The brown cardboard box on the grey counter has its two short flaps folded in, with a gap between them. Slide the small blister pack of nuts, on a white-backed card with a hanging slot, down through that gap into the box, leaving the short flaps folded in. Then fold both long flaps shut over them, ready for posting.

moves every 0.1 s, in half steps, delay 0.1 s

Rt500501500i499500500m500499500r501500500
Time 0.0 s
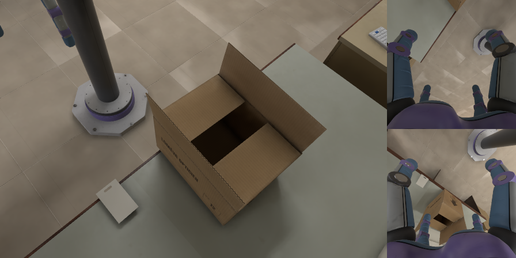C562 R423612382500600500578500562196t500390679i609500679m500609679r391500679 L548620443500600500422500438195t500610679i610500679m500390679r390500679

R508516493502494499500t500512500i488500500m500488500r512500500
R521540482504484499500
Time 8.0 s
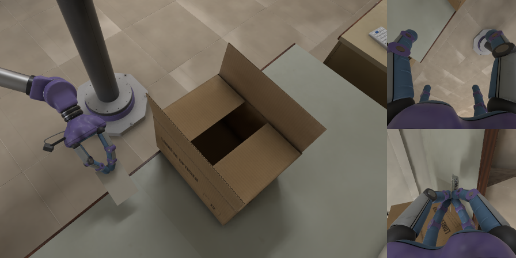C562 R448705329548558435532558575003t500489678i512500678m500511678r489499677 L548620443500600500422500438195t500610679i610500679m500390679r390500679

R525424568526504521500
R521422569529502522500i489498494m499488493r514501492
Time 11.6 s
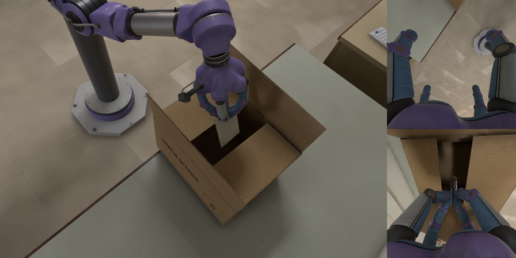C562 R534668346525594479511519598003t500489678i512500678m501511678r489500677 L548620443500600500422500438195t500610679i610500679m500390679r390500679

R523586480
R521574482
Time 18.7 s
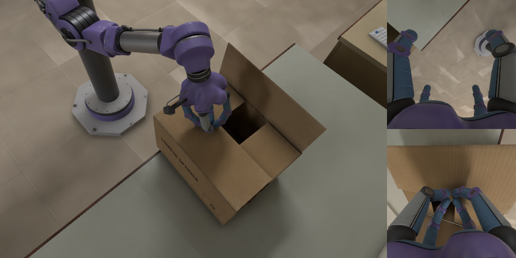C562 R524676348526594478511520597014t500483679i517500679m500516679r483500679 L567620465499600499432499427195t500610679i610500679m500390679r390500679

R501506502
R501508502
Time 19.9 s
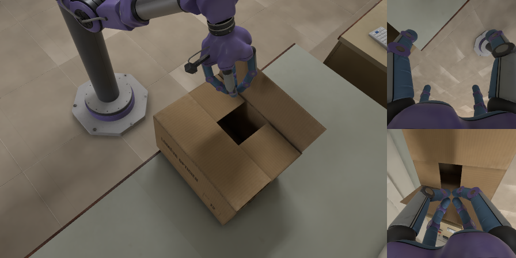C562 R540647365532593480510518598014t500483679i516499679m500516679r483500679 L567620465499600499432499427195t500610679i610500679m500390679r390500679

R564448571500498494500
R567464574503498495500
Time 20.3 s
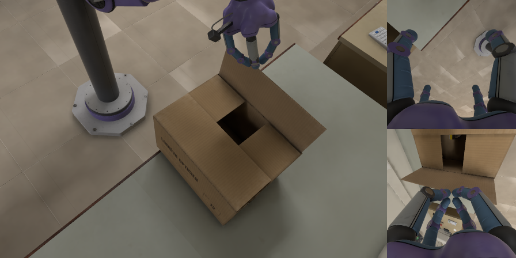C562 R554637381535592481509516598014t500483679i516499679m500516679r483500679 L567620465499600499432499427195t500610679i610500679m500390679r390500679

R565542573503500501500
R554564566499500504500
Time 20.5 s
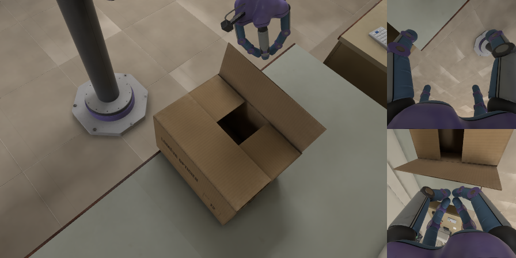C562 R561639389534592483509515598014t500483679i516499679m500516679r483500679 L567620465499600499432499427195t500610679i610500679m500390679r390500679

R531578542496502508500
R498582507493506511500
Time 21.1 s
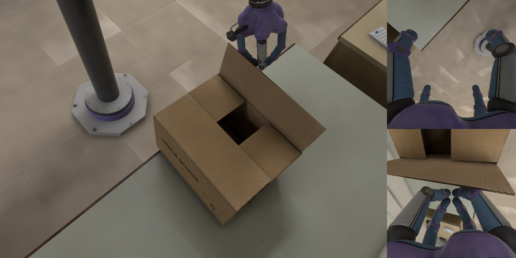C562 R558656390526594478511520597014t500483679i516500679m500516679r483500679 L567620465499600499432499427195t500610679i610500679m500390679r390500679

R423504435
R423520435
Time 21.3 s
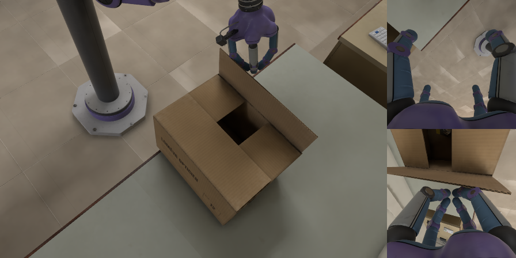C562 R551655383527594478511520597014t500483679i516500679m500516679r483500679 L567620465499600499432499427195t500610679i610500679m500390679r390500679

R426534438
R435546446
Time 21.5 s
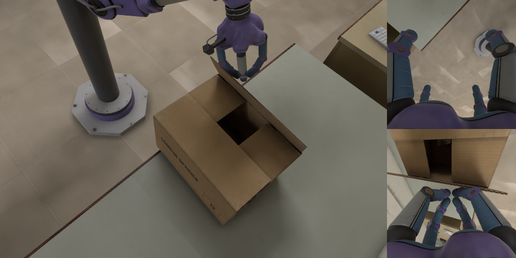C562 R543658377527594478511520597014t500483679i516500679m500516679r483500679 L567620465499600499432499427195t500610679i610500679m500390679r390500679

R447554455
R459552467
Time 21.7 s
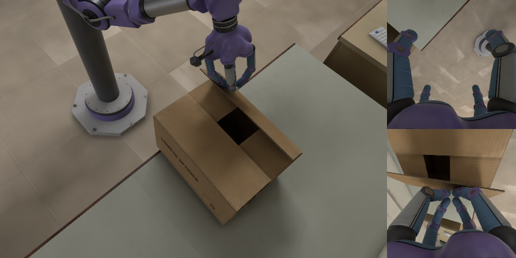C562 R536663371526594478511520597014t500483679i516500679m500516679r483500679 L567620465499600499432499427195t500610679i610500679m500390679r390500679

R473544477
R485532486
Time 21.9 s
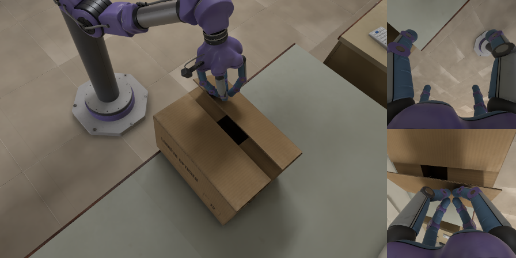C562 R532669368526594478510519598014t500483679i516500679m500516679r483500679 L567620465499600499432499427195t500610679i610500679m500390679r390500679

R489524491
R494516496
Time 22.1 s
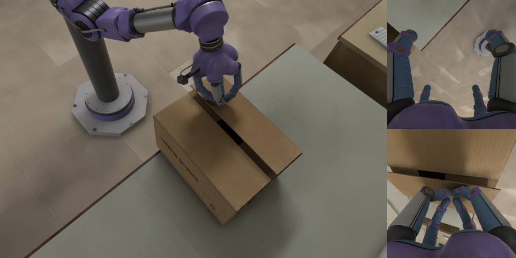C562 R531672366526594478510520598014t500483679i516500679m500516679r483500679 L567620465499600499432499427195t500610679i610500679m500390679r390500679

R497514497
R497510499
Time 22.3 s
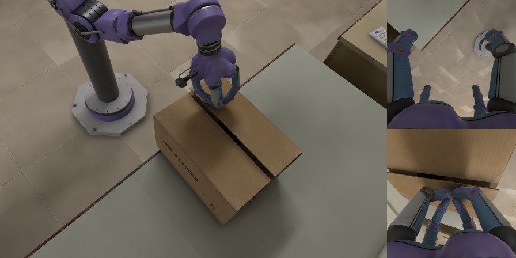C562 R530673366526594478510520598014t500483679i516500679m500516679r483500679 L567620465499600499432499427195t500610679i610500679m500390679r390500679

R497508499
R499506498
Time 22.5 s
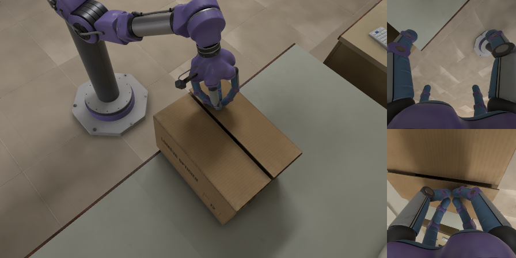C562 R530674366526594478510520598014t500483679i516500679m500516679r483500679 L567620465499600499432499427195t500610679i610500679m500390679r390500679

R499508498
R497508499
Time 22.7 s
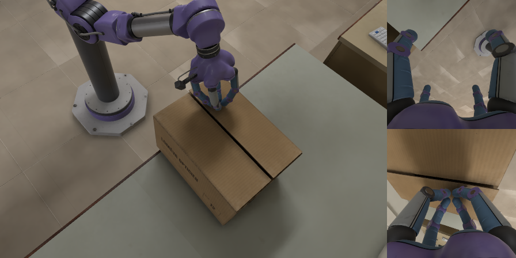C562 R530675366526594478511520597014t500483679i516500679m500516679r483500679 L567620465499600499432499427195t500610679i610500679m500390679r390500679

R498508501
R500506500
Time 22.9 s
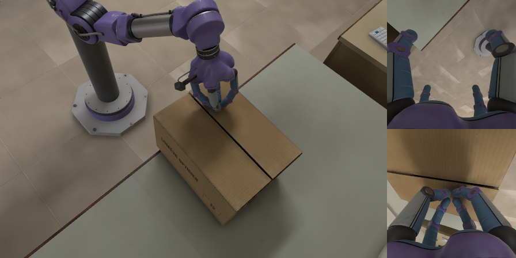C562 R530676366526594478511520597014t500483679i516500679m500516679r483500679 L567620465499600499432499427195t500610679i610500679m500390679r390500679

R500506500
R500506500
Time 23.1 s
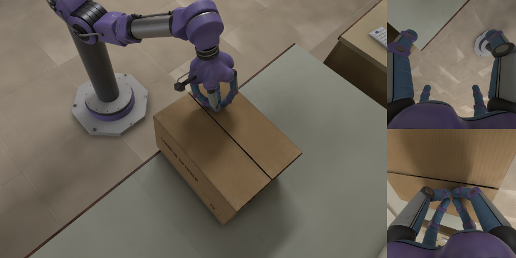C562 R530677366526594478511520598014t500483679i516500679m500516679r483500679 L567620465499600499432499427195t500610679i610500679m500390679r390500679

R498508501
hold
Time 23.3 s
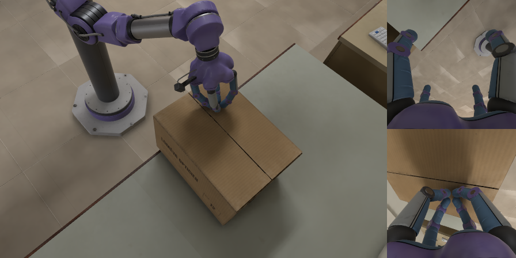C562 R530677366526594478511520598013t500483679i516499679m500516679r483500679 L567620465499600499432499427195t500610679i610500679m500390679r390500679

hold
R500496500t500499501i502501501m500502500r499500500
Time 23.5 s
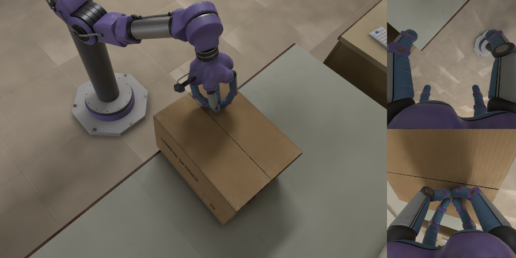C562 R530678366526594478511520598013t500483679i516499678m500516679r483500679 L567620465499600499432499427195t500610679i610500679m500390679r390500679

R497474503t500487501i516501501m500516500r487500500
R492444509t500480500i528501500m500527500r475500500
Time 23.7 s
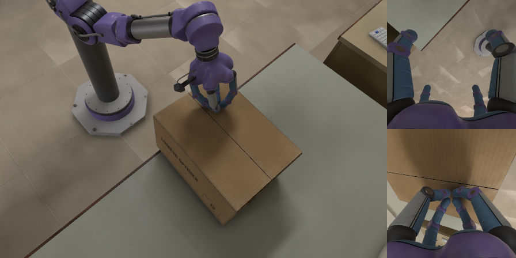C562 R529676366526594478510520598019t500481679i519500679m500519679r481500679 L567620465499600499432499427195t500610679i610500679m500390679r390500679

R490422514t500476499i529500500m500529500r472500500
R489414516t500480499i520500500m500520500
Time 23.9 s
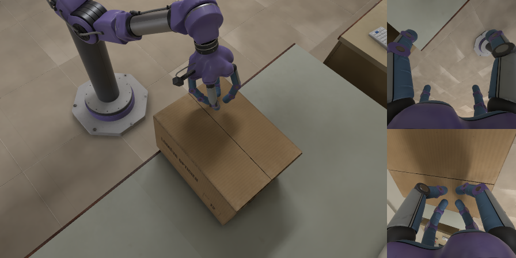C562 R528668367526594478511520597053t500465679i538500679m500537679r464500679 L567620465499600499432499427195t500610679i610500679m500390679r390500679

R488410515
R488414515
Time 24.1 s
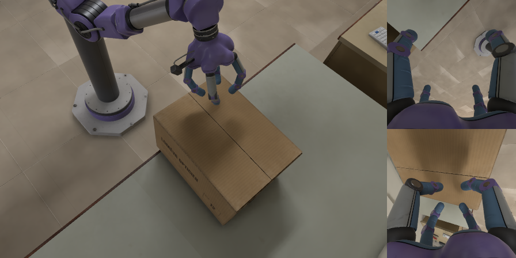C562 R527658369526594478511520597072t500455678i546500679m500546679r455500679 L567620465499600499432499427195t500610679i610500679m500390679r390500679

R489424512
R491438511
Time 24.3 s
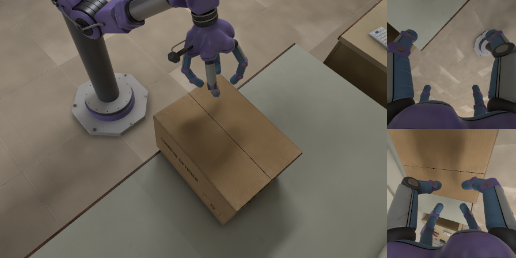C562 R525650370526594478511520597074t500453678i547500679m500547679r453500679 L567620465499600499432499427195t500610679i610500679m500390679r390500679

R496464506
hold
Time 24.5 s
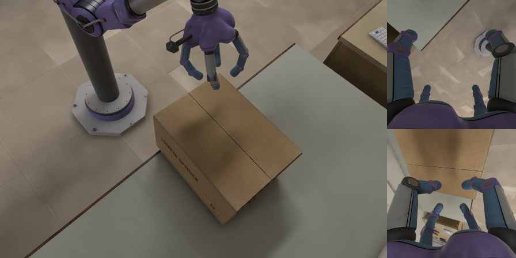C562 R525645371526594478510520597075t500453678i547500679m500547679r453500679 L567620465499600499432499427195t500610679i610500679m500390679r390500679

hold
hold
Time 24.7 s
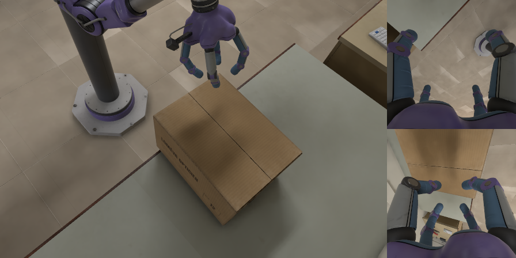C562 R525645371526594478510520597075t500453678i547500679m500547679r453500679 L567620465499600499432499427195t500610679i610500679m500390679r390500679

hold
hold
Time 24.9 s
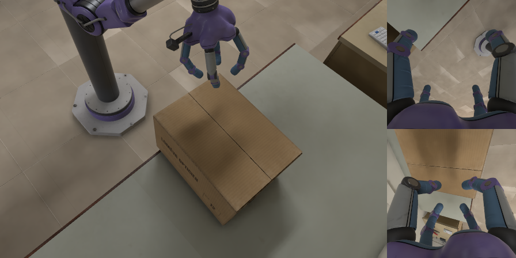C562 R525645371526594478510520597075t500453678i547500679m500547679r453500679 L567620465499600499432499427195t500610679i610500679m500390679r390500679

hold
hold
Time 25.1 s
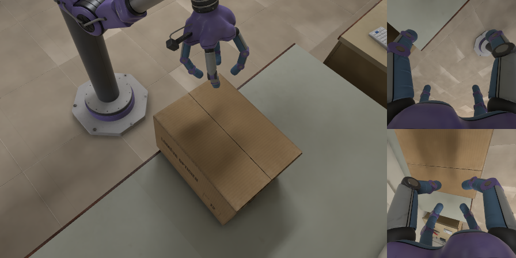C562 R525645371526594478510520597075t500453678i547500679m500547679r453500679 L567620465499600499432499427195t500610679i610500679m500390679r390500679

hold
hold
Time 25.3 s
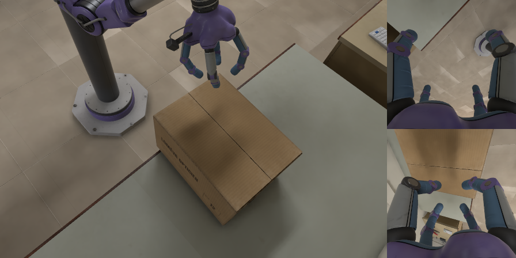C562 R525645371526594478510520597075t500453678i547500679m500547679r453500679 L567620465499600499432499427195t500610679i610500679m500390679r390500679

hold
hold
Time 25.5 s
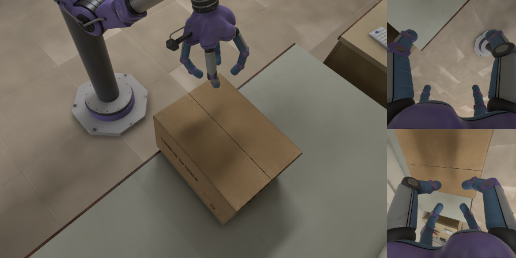C562 R525645371526594478510520597075t500453678i547500679m500547679r453500679 L567620465499600499432499427195t500610679i610500679m500390679r390500679

done
